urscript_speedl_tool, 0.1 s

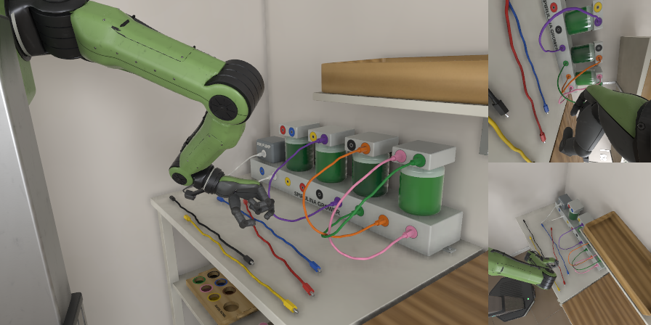R 19 379 784, 44 69 -57, 85 -11 52, 14, tips 17 26 106, 17 68 108, 7 43 74, -10 40 66. Base. Camera 508, -2 28 96, 100 6 0

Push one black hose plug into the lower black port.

speedl(in_tool([0.077, -0.019, 0.067, 0.00, 0.00, 0.00]), a=5)
rq_move(216)
set_thumb([0.000, 0.000, 0.000])
set_index([0.000, 0.000, 0.000])
set_middle([0.000, 0.000, 0.000])
set_ring([0.000, 0.000, 0.000])
set_base([0.000, 0.000, 0.00])
